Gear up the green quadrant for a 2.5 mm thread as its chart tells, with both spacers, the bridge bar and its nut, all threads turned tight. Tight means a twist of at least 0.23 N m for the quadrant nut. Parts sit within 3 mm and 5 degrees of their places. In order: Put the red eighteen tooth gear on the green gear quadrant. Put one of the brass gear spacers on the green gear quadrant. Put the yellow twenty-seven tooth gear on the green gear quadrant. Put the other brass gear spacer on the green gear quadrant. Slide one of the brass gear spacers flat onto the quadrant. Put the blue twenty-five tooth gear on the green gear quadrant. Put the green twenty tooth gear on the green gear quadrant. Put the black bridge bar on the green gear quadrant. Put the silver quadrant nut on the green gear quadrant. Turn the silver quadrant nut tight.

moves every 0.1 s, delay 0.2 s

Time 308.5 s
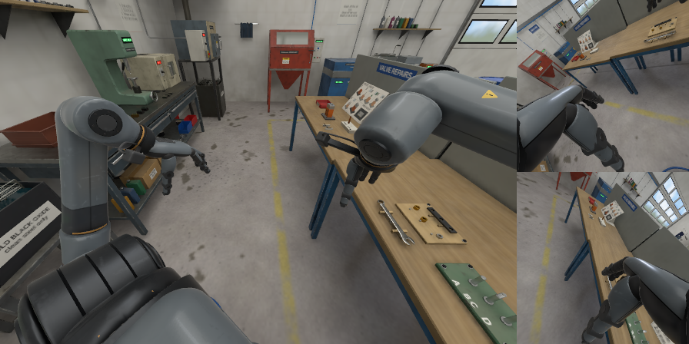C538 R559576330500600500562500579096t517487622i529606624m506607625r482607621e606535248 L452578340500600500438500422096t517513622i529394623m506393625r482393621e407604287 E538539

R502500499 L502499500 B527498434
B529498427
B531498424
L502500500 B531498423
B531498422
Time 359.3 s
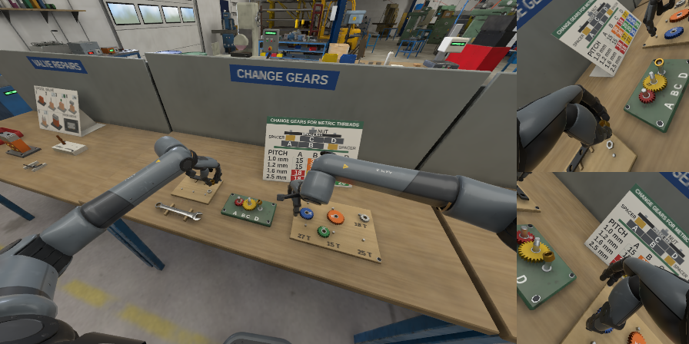C542 R536631351500600500501500600072t517502624i528591625m506591625r487540566e609558284 L459624374499600500433499426011t517467623i525441624m506438625r487458556e393588283 E507542

R527504494 L539502483501490499500
R519503495 L532505485500492500500
R513502498 L526507489500495500500
R507502499 L517509493500498500500
R503501500 L507509497500499500500
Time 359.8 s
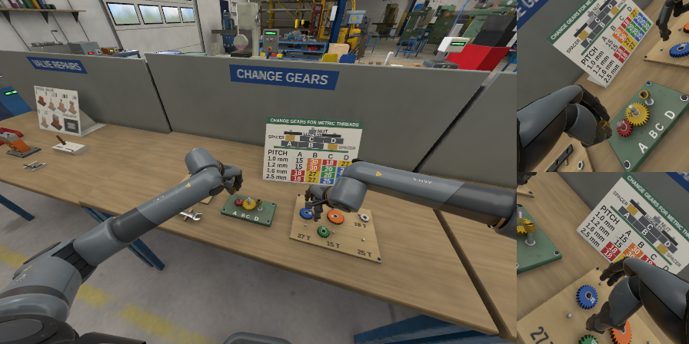C542 R551633348500600500498500600072t517502624i528591625m506591625r487540566e618554272 L480625364500600500448500414011t517467623i525441624m506438625r487458556e400596285 E507542

L502507499
R500500500500499499500
L500501500
R500500500500500500500
hold
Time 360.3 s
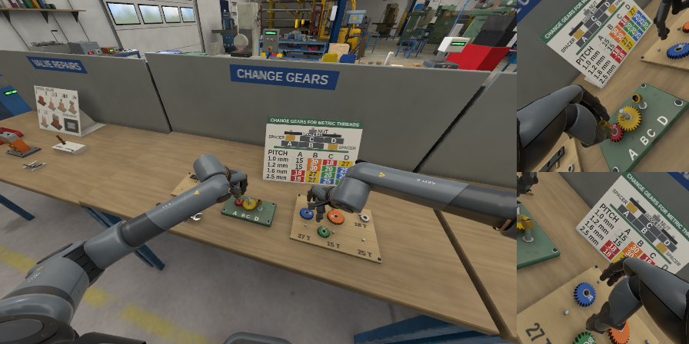C542 R553634348500600500497500600072t517502624i528591625m506591625r487540566e619554270 L484629363500600500450500414011t517467623i525441624m506438625r487458556e403599285 E507542

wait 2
L499501499
L499503498
L499504499
L500505499
L500505500
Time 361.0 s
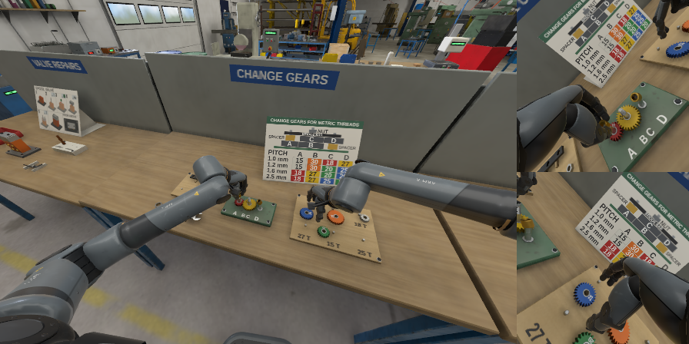C542 R553634348500600500497500600072t517502624i528591625m506591625r487540566e619554270 L483630362500600500450500414011t517467623i525441624m506438625r487458556e403599284 E507542

L500505500
L500505500
L500505499
L500505499
L500505499t500488496i500505499m500509496r500499500
